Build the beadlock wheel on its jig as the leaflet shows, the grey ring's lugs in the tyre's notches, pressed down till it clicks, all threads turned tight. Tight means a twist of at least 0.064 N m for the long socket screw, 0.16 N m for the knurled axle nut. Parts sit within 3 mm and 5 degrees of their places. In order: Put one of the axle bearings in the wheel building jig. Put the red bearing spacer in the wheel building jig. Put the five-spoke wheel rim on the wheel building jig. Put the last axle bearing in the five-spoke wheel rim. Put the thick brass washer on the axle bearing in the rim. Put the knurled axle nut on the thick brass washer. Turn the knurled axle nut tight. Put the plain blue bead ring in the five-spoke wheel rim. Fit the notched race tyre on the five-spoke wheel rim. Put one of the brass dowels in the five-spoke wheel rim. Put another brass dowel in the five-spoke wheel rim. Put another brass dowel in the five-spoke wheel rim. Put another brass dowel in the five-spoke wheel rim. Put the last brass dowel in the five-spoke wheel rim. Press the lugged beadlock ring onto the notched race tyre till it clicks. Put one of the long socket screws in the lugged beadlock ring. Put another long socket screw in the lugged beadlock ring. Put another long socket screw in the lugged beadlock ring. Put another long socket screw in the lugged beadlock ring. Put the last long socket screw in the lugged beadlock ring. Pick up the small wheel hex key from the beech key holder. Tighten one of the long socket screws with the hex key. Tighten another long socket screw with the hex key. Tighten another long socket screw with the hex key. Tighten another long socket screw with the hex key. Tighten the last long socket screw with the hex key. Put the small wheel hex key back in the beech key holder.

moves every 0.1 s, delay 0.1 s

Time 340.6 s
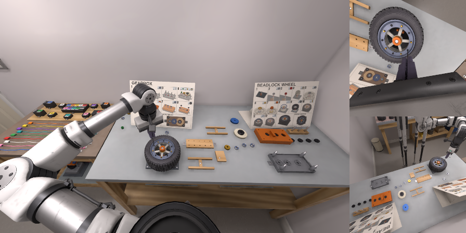C542 R472619348500600500409500458002e413574281 E500542

R500501500500559500500
R500501500500556500500
R500501500500535500500
R500501500500513500500
hold
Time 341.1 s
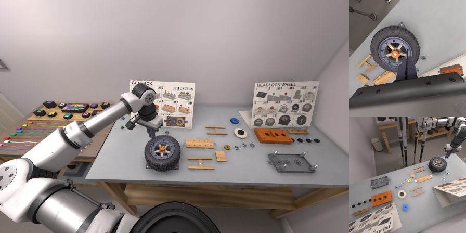C542 R472619348501600500413501549002e413574280 E500542

hold
R500498500500497500500
R500496500500490500500
R500496500500471500500
R500498500500452500500
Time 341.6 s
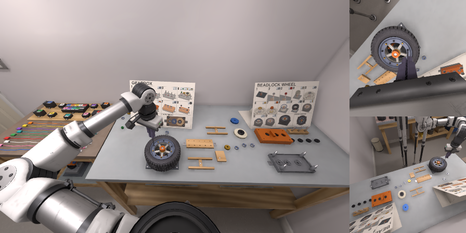C542 R472618348501600500411500546002e413574280 E500542

R500500500500443500500
R500500500500441500500
R500500500500441500500
R501500500500441500500
R500500500500441500500
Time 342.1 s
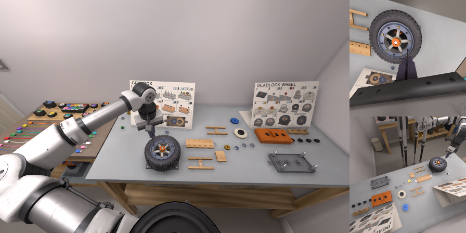C542 R472617348500600500413500450002e414568280 E500542

R500500500500441500500e502483497
R500500500500441499500
R500500500500441500500
R500500500500441500500
R500500500500441500500
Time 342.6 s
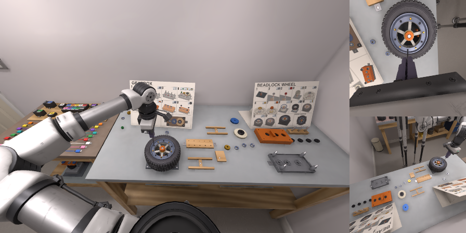C542 R473618348500600499504499400002e415560278 E500542

R500500500501441500500
R500499500500441500500
R500500500500441500500
R500500501500441500500e501497500
R500500500500442500500e500500500
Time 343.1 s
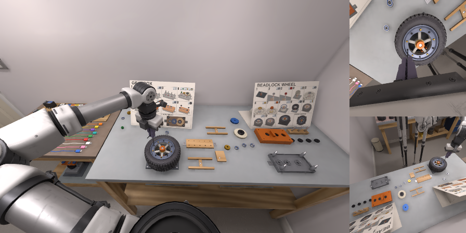C542 R473618348500600499591499458002e417550277 E500542

R500500500500441500500e498506501
R500500500500441500500e499503500
R500500500500441500500e501498499
R499500500500441501500e500500500
R500500500500441501500
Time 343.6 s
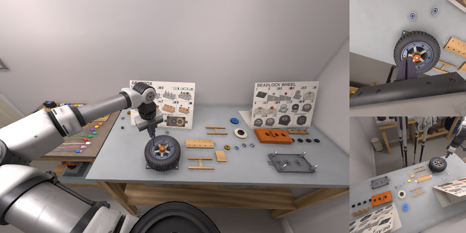C542 R473618348501600499579500561002e417551277 E500542

R500500500500441500500e500501500
R500500500500445500500e499504500
R500501500500465500500
R500502500
R500504500500498500500
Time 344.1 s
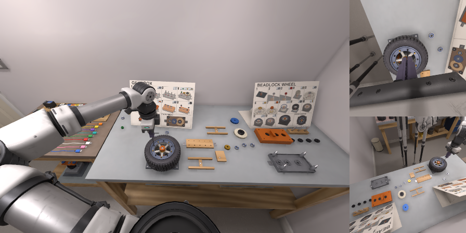C542 R472618348500600499496501600002e417551277 E500542

R500504500
R500503500
hold
hold
R500502500500525500500
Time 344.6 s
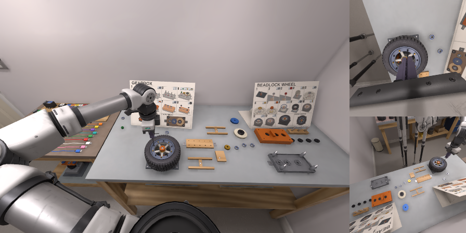C542 R472619348500600499494501600002e417551277 E500542

R500501500500549500500
R500501501500559500500
R500501501500560500500e495520503
R500501501500561499500
R500502500500561499500
